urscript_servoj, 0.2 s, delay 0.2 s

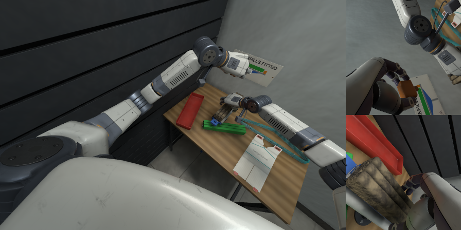R joints 61 34 -76 77 63 -35 -30, 686 -121 144, 41 -11 -90, 40 91 7, 69, tips 15 5 124, 24 89 125, 6 88 125, -10 41 66, -22 39 60. L joints 58 12 -42 94 53 -62 -65, 650 -62 402, 80 -19 -57, 20 98 -3, 33, tips 20 -25 126, 26 -73 126, 3 -72 124, -10 -40 66, -22 -39 60. Torso joints 826. Base. Camera 118 27 707, 54 22 -81, 37 -93 0
servoj([1.0691, 0.5918, -1.3256, 1.3512, 1.1067, -0.6167, -0.5187]) # right
rq_move(72) # right
set_thumb([0.015, 0.005, 0.124]) # right
set_index([0.024, 0.089, 0.125]) # right
set_middle([0.006, 0.088, 0.125]) # right
set_ring([-0.010, 0.041, 0.066]) # right
set_little([-0.022, 0.039, 0.060]) # right
servoj([1.0085, 0.2146, -0.7254, 1.6468, 0.9236, -1.0860, -1.1421]) # left
rq_move(167) # left
set_thumb([0.020, -0.025, 0.126]) # left
set_index([0.026, -0.073, 0.126]) # left
set_middle([0.003, -0.072, 0.124]) # left
set_ring([-0.010, -0.040, 0.066]) # left
set_little([-0.022, -0.039, 0.060]) # left
set_torso([0.826])
set_base([0.000, 0.000, 0.0000])

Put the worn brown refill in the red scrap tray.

servoj([1.0652, 0.5919, -1.3266, 1.3474, 1.1085, -0.6106, -0.5239]) # right
set_index([0.023, 0.089, 0.125]) # right
set_middle([0.006, 0.089, 0.125]) # right
set_little([-0.021, 0.039, 0.060]) # right
servoj([1.0169, 0.2192, -0.7341, 1.6475, 0.9222, -1.0718, -1.1316]) # left
rq_move(207) # left
set_thumb([0.023, -0.072, 0.104]) # left
set_index([0.023, -0.050, 0.119]) # left
set_middle([0.004, -0.052, 0.116]) # left
set_ring([-0.010, -0.040, 0.067]) # left
set_little([-0.021, -0.039, 0.060]) # left
set_base([0.000, 0.000, -0.0003])
